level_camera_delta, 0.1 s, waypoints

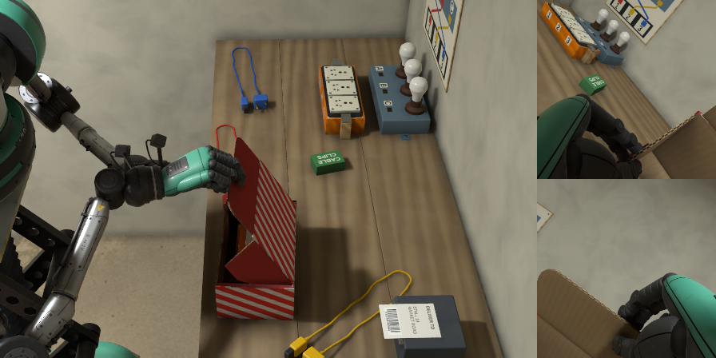R -63 890 1017, 75 63 20, 61 -77 16, 2, tips 15 39 125, 24 59 126, 6 53 126, -10 40 66, -22 39 60. L -52 1026 1150, 85 26 -45, -45 -4 -89, 1, tips 15 -37 124, 24 -53 126, 6 -52 126, -10 -43 56, -22 -42 51. Base. Camera 1155, 0 66 75, 100 0 0

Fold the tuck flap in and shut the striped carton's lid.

R496503501505500483498t501513495i499492497m499492496r500500497l501500498 L500503498501501502499t501488496i497512495m500505497r500501500l501500501 B501500500
